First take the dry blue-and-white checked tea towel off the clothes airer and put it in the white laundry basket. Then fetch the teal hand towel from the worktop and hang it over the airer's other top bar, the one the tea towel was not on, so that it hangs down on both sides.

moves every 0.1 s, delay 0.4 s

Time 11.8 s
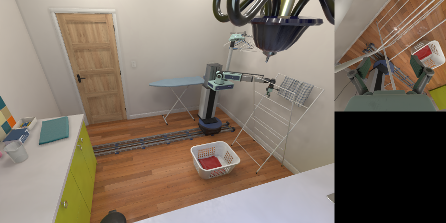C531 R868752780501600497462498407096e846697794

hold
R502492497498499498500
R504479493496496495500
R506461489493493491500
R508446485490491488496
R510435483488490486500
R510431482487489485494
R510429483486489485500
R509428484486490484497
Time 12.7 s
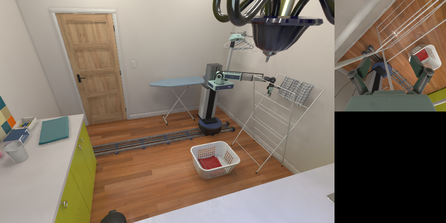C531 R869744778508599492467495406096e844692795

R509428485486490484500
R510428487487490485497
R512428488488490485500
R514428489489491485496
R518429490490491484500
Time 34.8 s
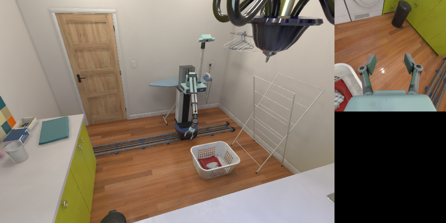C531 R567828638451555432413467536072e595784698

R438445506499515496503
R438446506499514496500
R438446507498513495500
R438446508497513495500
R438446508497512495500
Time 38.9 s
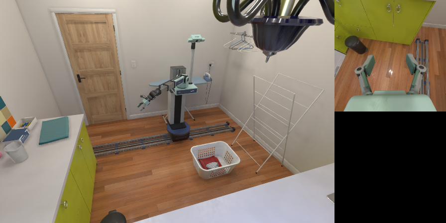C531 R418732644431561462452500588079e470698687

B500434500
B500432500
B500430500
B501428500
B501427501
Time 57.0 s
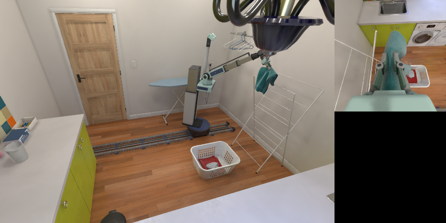C531 R797630705524558422404500470013e765610763

R560510518
R556519517
R549529514
R541537512
R528543509
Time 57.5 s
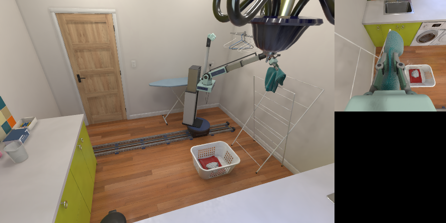C531 R823632713524558422404500471013e790612769

R513546504
R497543500
R485538496
R476531494
R472526493
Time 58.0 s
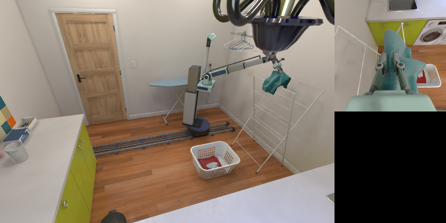C531 R841646718524558422404500471013e807622774

R472522492
R475519493
R478517494
R481515495
R487511496
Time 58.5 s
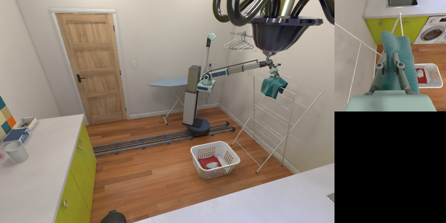C531 R834660716524558422404500471013e802636773

hold
R498502500
hold
hold
hold
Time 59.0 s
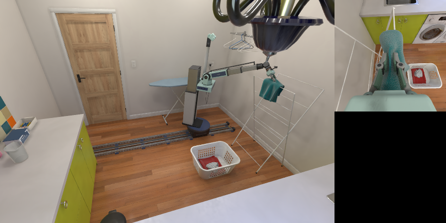C531 R826666714524558422404500471013e793643771

hold
hold
hold
hold
hold
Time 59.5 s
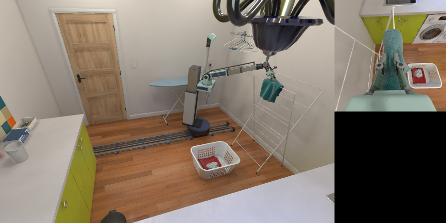C531 R826667714524558422404500471013e793643771

hold
hold
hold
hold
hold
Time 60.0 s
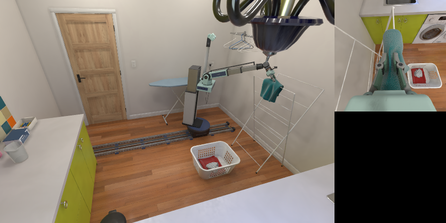C531 R826667714524558422404500471013e793643771

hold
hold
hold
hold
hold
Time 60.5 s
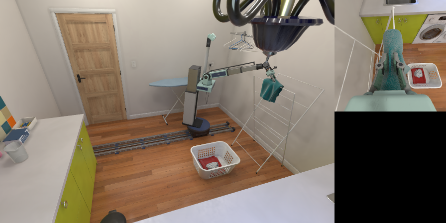C531 R826667714524558422404500471013e793643771

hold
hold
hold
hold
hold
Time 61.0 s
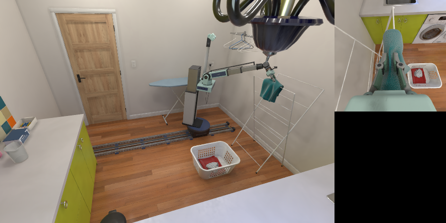C531 R826667714524558422404500471013e793643771

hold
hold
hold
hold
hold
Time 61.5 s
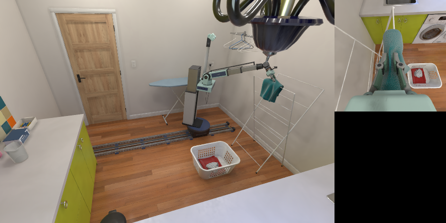C531 R826667714524558422404500471013e793643771

R499501499500500500510
R498502499500500500521
R498503499
R498502499500500500530
hold
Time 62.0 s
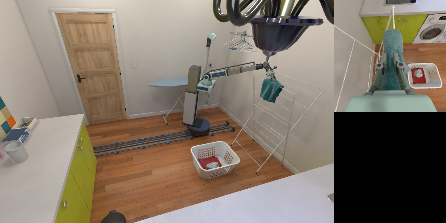C531 R825667714524558422404500471013e793643771

R499497501500500500504
R498489505
R496480510500500500505
R494474514
R491471516500500500505
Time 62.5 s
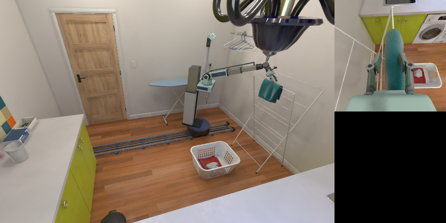C531 R825667713524558422404500471051e792643771

R485469517499501500500
R477468519499502500505
R466466522499504500500
R458466525499505500506
R453465526498506500500
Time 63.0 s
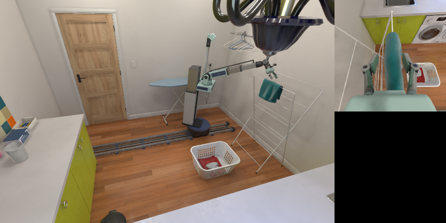C531 R823658718524558422404500471061e791637774

R451465526498506500505
R451465526498506499500
R453466525499506499500
R461472521499505500500
R471479516499504500500
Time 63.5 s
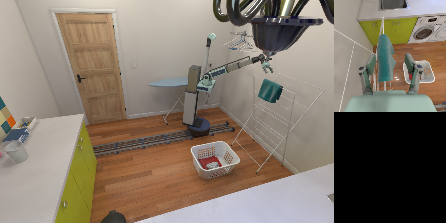C531 R807644727519556419403500477076e780626784

R484488509
R492494504
hold
hold
hold
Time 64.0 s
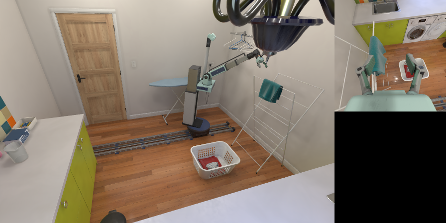C531 R791632736514555417401500483078e766616793

hold
hold
hold
hold
hold
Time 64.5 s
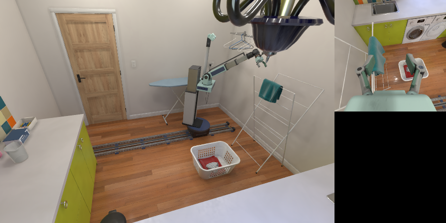C531 R789632736513554417401500484078e765615795

hold
hold
hold
hold
hold
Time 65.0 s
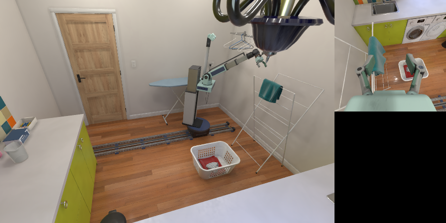C531 R789632736513554417401500484078e765615795

hold
hold
hold
hold
hold
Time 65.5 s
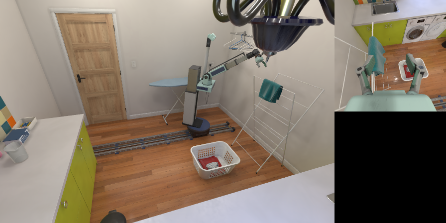C531 R789632736513554417401500484078e765615795

done
